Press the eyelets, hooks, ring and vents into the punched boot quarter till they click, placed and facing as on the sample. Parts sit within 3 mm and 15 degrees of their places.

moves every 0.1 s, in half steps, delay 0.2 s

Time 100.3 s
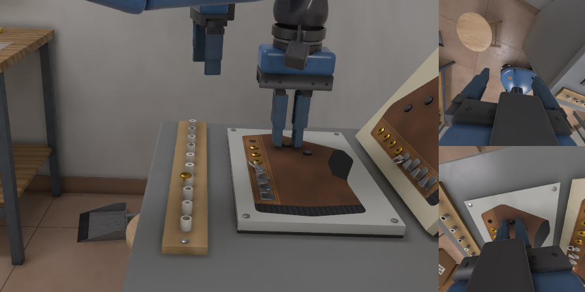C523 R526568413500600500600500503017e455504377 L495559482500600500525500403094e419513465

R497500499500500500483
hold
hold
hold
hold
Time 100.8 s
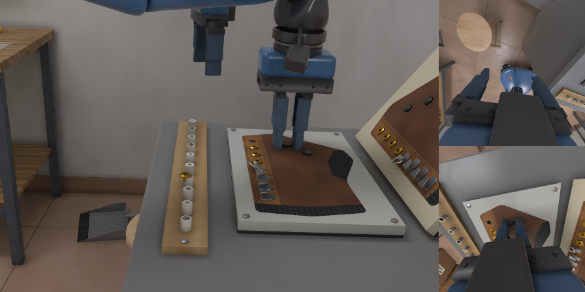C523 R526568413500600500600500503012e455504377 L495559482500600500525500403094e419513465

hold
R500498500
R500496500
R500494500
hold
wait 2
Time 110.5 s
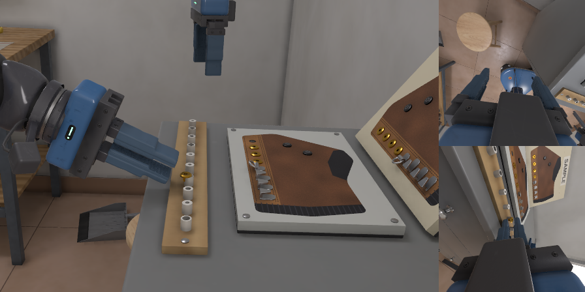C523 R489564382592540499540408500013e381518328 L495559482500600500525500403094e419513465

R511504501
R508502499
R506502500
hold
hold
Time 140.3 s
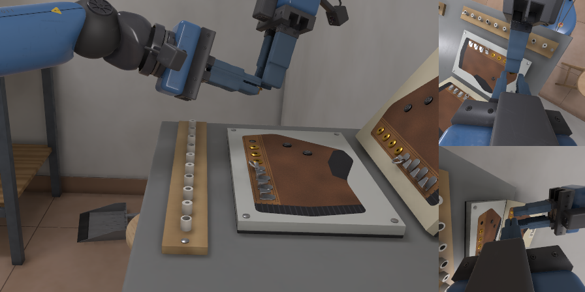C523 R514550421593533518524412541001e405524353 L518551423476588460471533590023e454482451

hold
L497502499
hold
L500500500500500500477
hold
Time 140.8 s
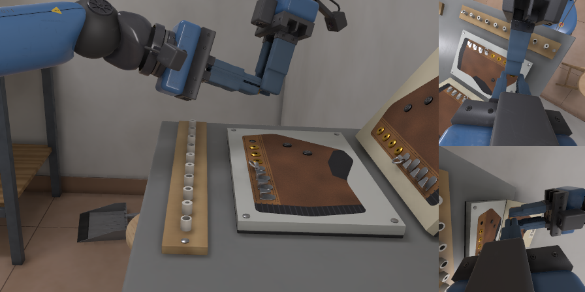C523 R514550421593533518524412541001e405524353 L517552422476588460471533590023e454482450

hold
hold
hold
hold
hold
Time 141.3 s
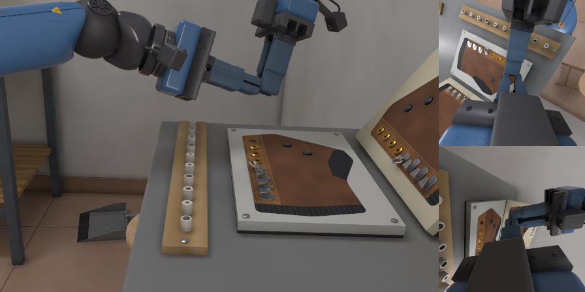C523 R514550421593533518524412541001e405524353 L517552422476588460471533590013e454482451

hold
R498500501500500500510
R498500501500500500508
hold
L500498500
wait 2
R491494497
R470488493
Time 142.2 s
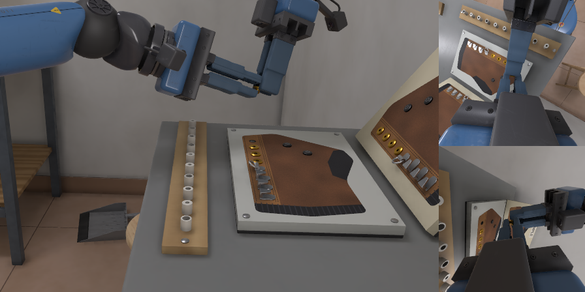C523 R514550421593533518524412541009e405524353 L518552422476588460471533590013e454482451

R474492479506508506500
R503504459515524514500
R529516442525538523500
R537526427531548530500
R531532418537556536500
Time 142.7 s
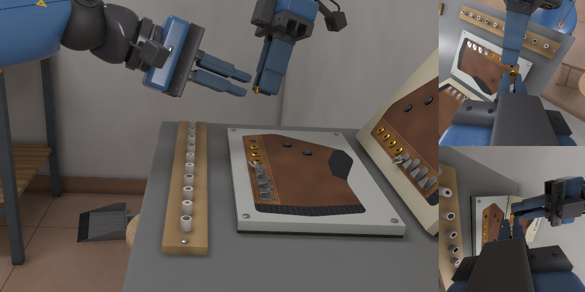C523 R512549415592539510534411530009e404524351 L517552422476588460471533590013e454482451

R524534416541564539500
R512528416541568541500
R499520420544568542500
R487512430544568544500
R481506443542568545500
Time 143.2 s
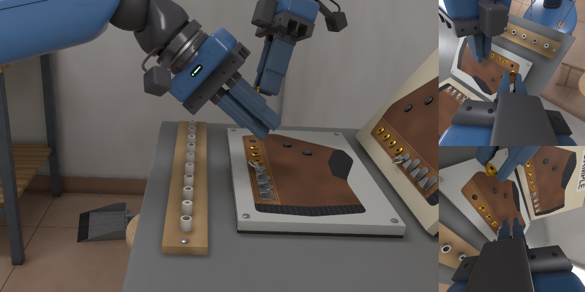C523 R518558392570570483563429469009e413523357 L518552422476588460471533590013e454482451

R476504455537562542500 L498512494512492498500
R475506464532552540500 L497536486535480492500
R473504471527546537500 L495550479552472487500
R472494474524542534500 L496542474557466476500
R473484477523538530500 L497528478550466473500
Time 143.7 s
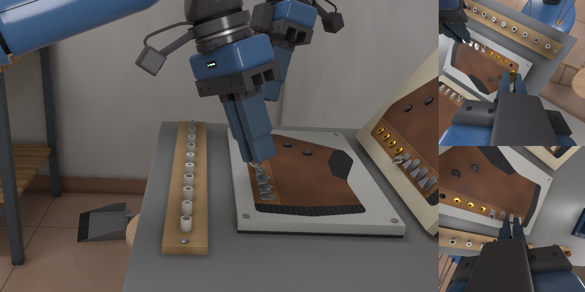C523 R512560379526595486548474416009e425521359 L517557421483595474463519591013e447490444

R475480483520530527500 L496518489528480482500
R484482489513520521500 L499510498
R492490496506510511500 L501506504
R501496502501504504500
R501500502
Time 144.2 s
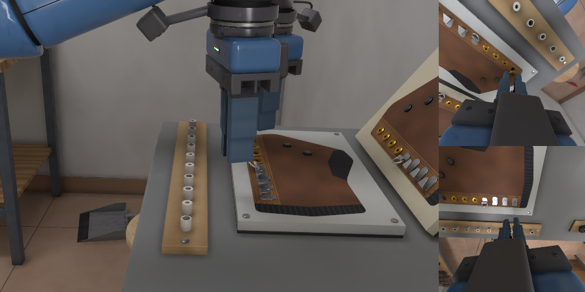C523 R506556374501600500526500403009e431520357 L516563417500600500448500585013e440496438

hold
hold
hold
hold
hold
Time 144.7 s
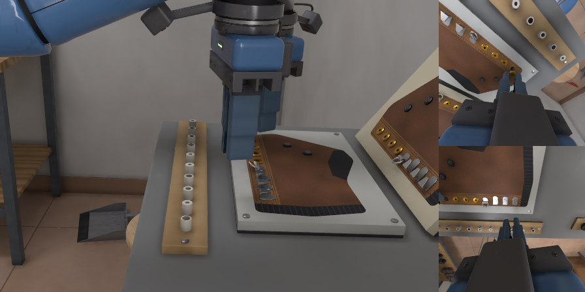C523 R506556375500600500525500403009e432519357 L517563417500600500448500585013e440497438

R501500502
L500500500
hold
R498500501
hold
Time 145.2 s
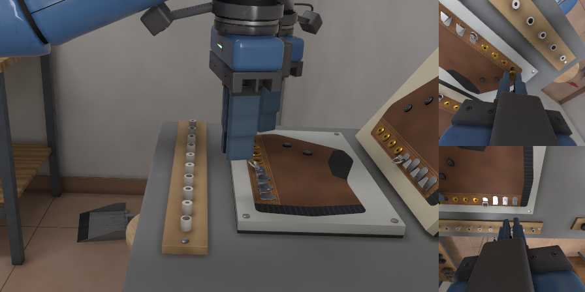C523 R506556375500600500525500403009e432519357 L517563417500600500448500585013e440496438

hold
R500500500
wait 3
L500502500
L500510500
L500516500500498500500
L500516500
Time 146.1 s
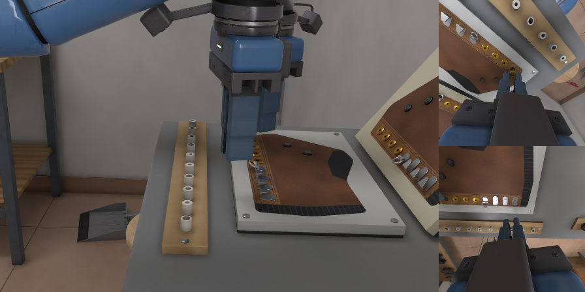C523 R506556375500600500525500403009e432519357 L517564417500600500448500585013e440496438

L500512500
L500510500
L500506500500500500510
L500504500500500500505
hold
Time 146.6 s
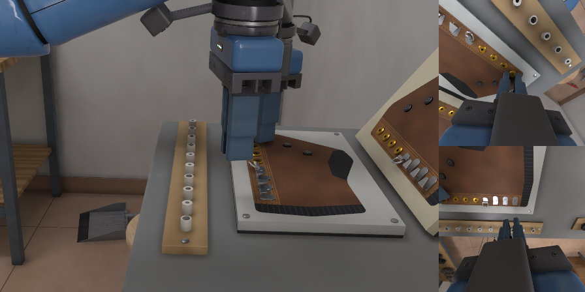C523 R506556375500600500525500403009e432519357 L517568417500600500447500585013e441495438

hold
L500498500
L500492500
L496488501
L481492506
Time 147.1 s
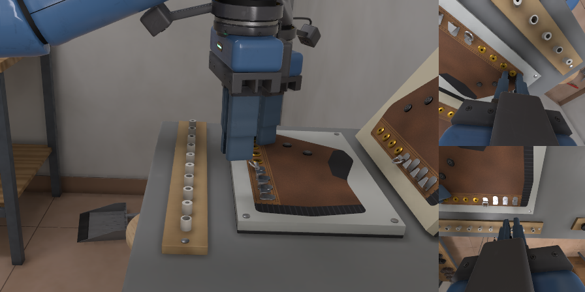C523 R506556375500600500525500403009e432519357 L517568417500600500447500585018e441495438

L469496508
L475502506
L492506503
L500514500
L500520500
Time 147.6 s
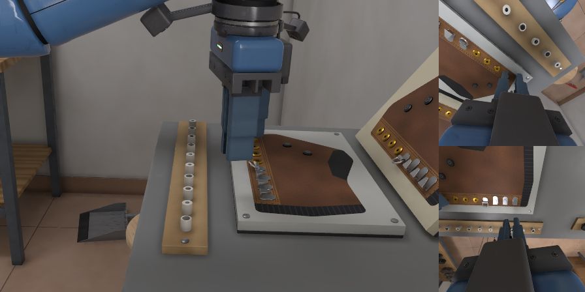C523 R506556375500600500525500403009e432519357 L512566418500600500447500585018e436501439

L500526500
L498532501
L498534501
hold
hold
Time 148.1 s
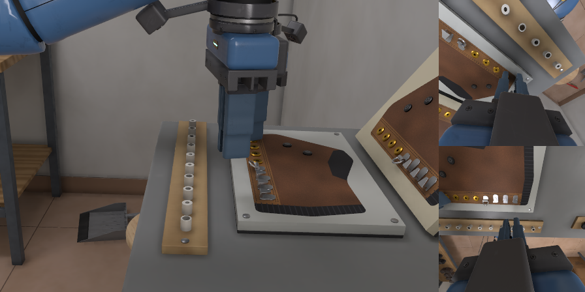C523 R505556375500600500525500403009e431519357 L512567418501600499447501585017e436500439

L500514500
L500500500
L500494500
L499492498502494499500
L500492494502458499500
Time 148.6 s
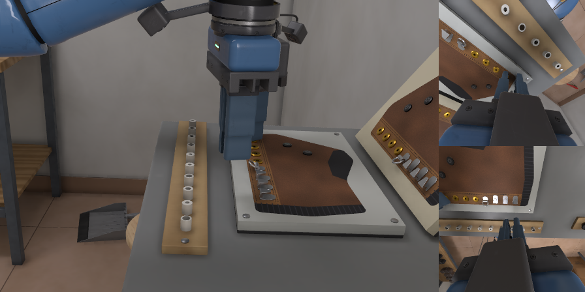C523 R506556375500600500525500403009e432520357 L513567418500600500447500585018e436501439

L503494489500418500500
L506498487500400500500
L509502489500404500500
L508506491500440500500
L503510497500478500500
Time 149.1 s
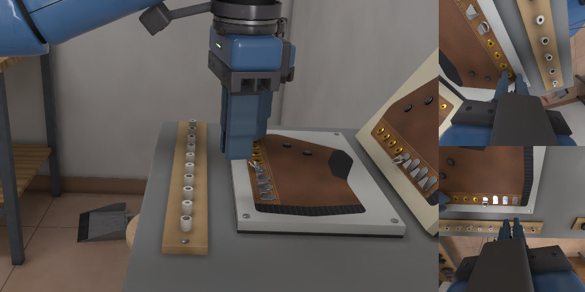C523 R506556375500600500525500403009e432519357 L513566416500600500408500540018e438499438

L500508500
L498504501500500500482
hold
L498500501
hold
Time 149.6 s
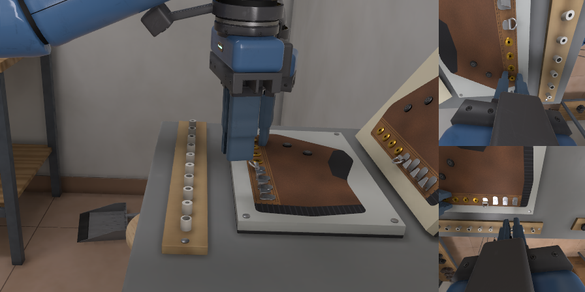C523 R506556375500600500525500403009e432519357 L514568415500600500403500523018e438498437

hold
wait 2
L500498500
L500496500
hold
hold
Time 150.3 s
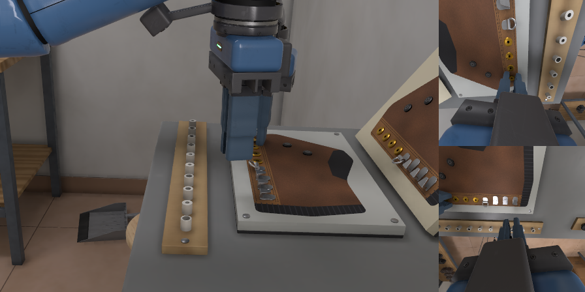C523 R506556375500600500525500403009e432519357 L514568415500600500403500523013e438498437

hold
R492500484500500500540 L500496500499500498510
R485502463500500500540 L500492500499500498505
R478504440500500500540 L500480500
R470504424500500500540 L497462503500500500540
R468506416500500500539 L483452512501500502540
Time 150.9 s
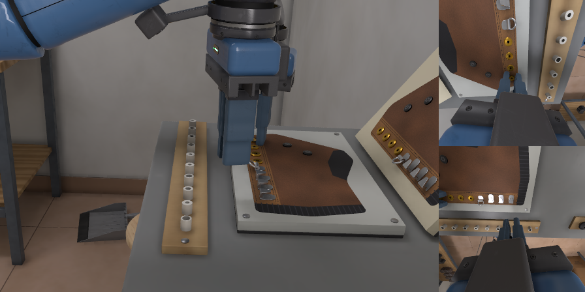C523 R504556369500600500525500403013e428521355 L514567415500600500403500523021e438499438

R468506418 L470448525500500500540
R474504435 L454466545500500500540
R483502455 L438490561501500502540
R493500479 L434502567501500502530
R498500494 L435502564
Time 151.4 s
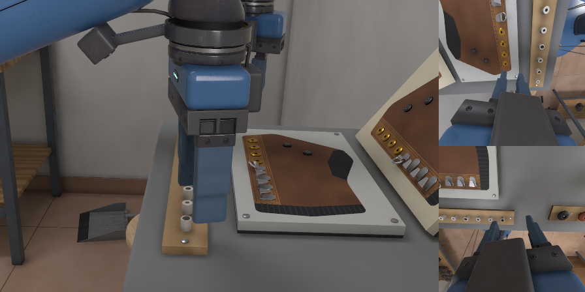C523 R496558349500600501525501403059e420523350 L507556423500600500403500523037e428508443

L447502549
L465502533
L482500516
hold
hold
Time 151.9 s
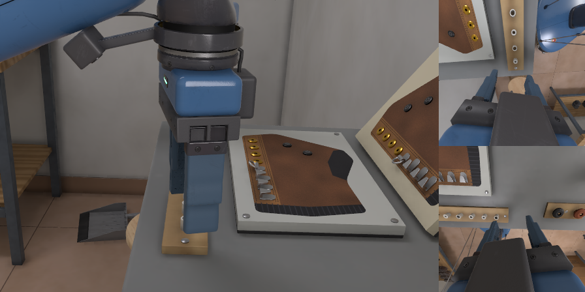C523 R496558348500600500525500403059e420523350 L493556436500600500403500523060e416515449

hold
R508500518500502500460
R517504539500506500460
R531508561500508500460
R540510581500510500500
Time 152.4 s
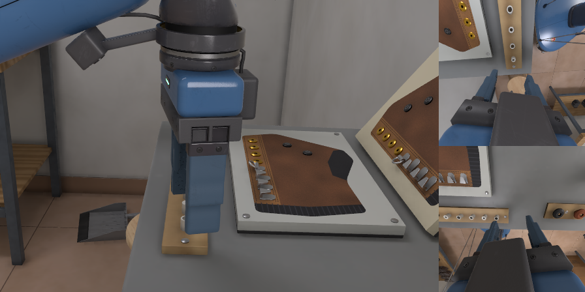C523 R497558350500600500524500403059e421522351 L493556436500600500403500523060e416515449

R547510596500512500460
R550510599502512499466
R546504594502512499500
R542500587501512497500
R536498575501512497500
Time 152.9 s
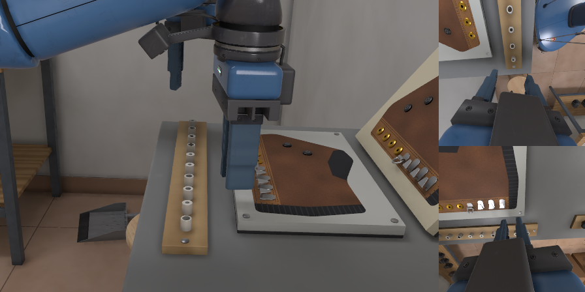C523 R509561373499600500514500401014e435518358 L493556436500600500403500523060e416515449

R530500557500510500500
R522506541500508500500
R514512529502506499500
R508514516502504499500
R503510508
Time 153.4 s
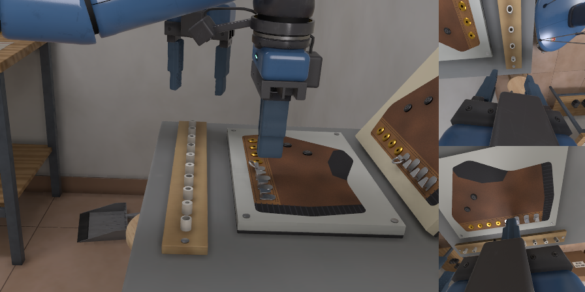C523 R518562390500600499504499400000e443514365 L493556436500600500403500523060e416515449

hold
R500500500
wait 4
R499498498
hold
hold
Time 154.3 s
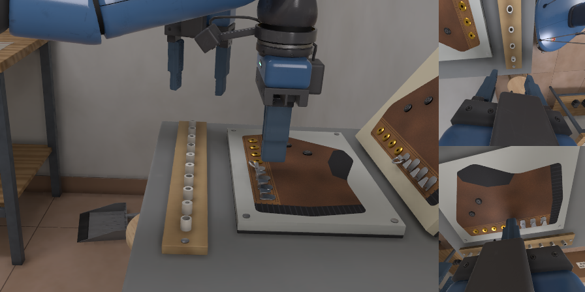C523 R519564391500600500503500400000e444514365 L493556436500600500403500523060e416515449

hold
R498508501
R498514501
R498514501
R500512500
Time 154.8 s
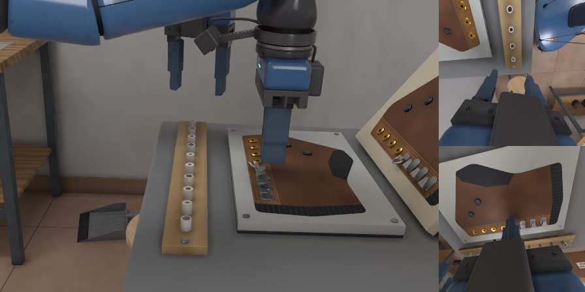C523 R518566391500600500503500400000e443514365 L493556436500600500403500523060e416515449

R500516500
R499520498
R497526499
R499532498
R499534498
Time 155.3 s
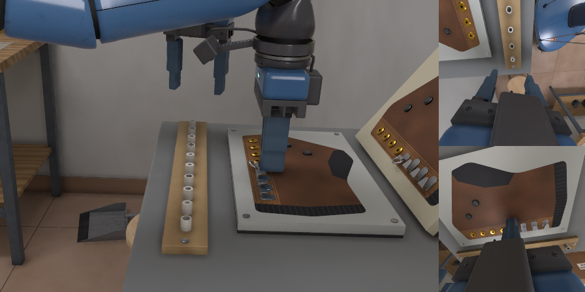C523 R518568391500600500503500400000e444513365 L492556436500600500403500523060e416515449

hold
hold
R499516498
R499498498
R500482500
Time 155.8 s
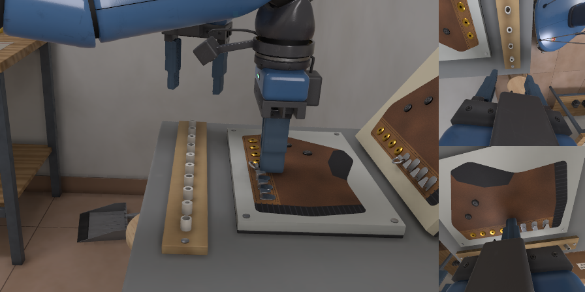C523 R518568391500600500503500400000e444513365 L492556436500600500403500523060e416515449

R497466499499500498540
R489454487499498498540 L496498499
R482454472500496500540
R475470451500492500540
R466490431500490500540
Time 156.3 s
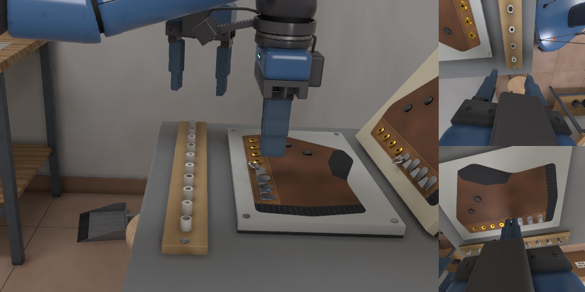C523 R517559388500600500505500400016e442515364 L493556436500600500403500523060e416515449

R459502415500488500530
R455502405500488500500
R453500404500488500500
R449500405498488501500
R454500414498488501500
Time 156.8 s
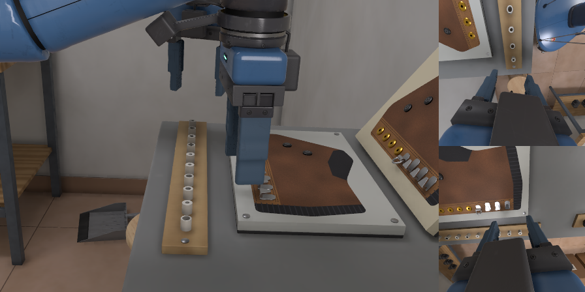C523 R505558366500600501515501401060e429520354 L493557436500600500403500523060e416515449

R462500424498490501500
R473500444498492501500
R482500464498494501500
R492500484500496500500
hold
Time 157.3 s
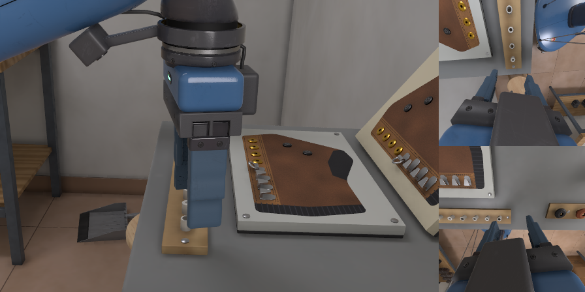C523 R496558348500600500524500403060e419523350 L493557436500600500403500523060e416515449

hold
hold
R500500500
hold
hold
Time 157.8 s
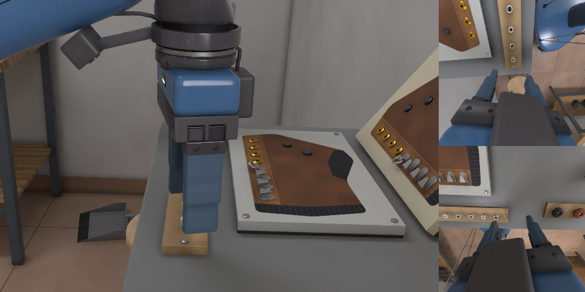C523 R495558347500600500525500403060e419523350 L493557436500600500403500523060e416515449

hold
hold
hold
hold
hold
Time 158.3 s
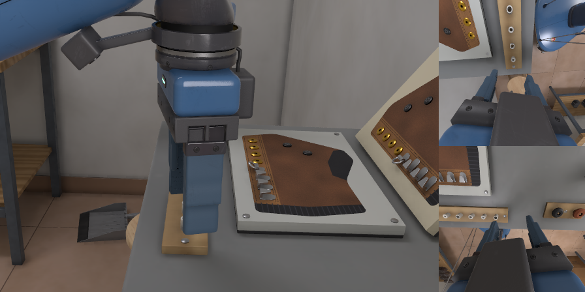C523 R496558347500600500525500403060e419523350 L493557436500600500403500523060e416515449

done
